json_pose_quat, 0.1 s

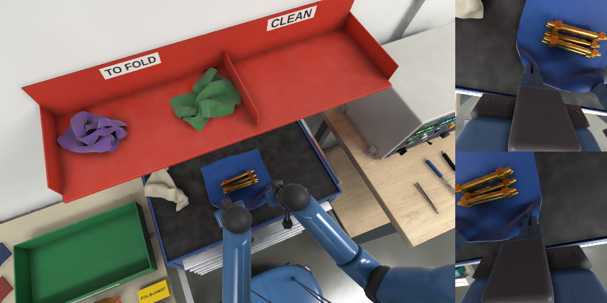R 463 -79 54, 38 0 -93, -6 -100 -2, 4. L 466 90 56, 38 0 -92, 5 -100 3, 4. Base. Camera 238 157 991, 42 -14 -90, -37 -93 -2
{"right": {"position": [0.463, -0.079, 0.054], "rotation": [0.006, -0.981, 0.030, -0.192], "gripper": 0.004}, "left": {"position": [0.466, 0.090, 0.056], "rotation": [0.007, 0.981, 0.029, 0.194], "gripper": 0.004}, "base": [0.000, 0.000, 0.000]}

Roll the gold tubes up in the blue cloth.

{"right": {"position": [0.483, -0.079, 0.065], "rotation": [0.008, -0.984, 0.061, -0.167]}, "left": {"position": [0.487, 0.089, 0.067], "rotation": [0.012, 0.984, 0.062, 0.168]}}
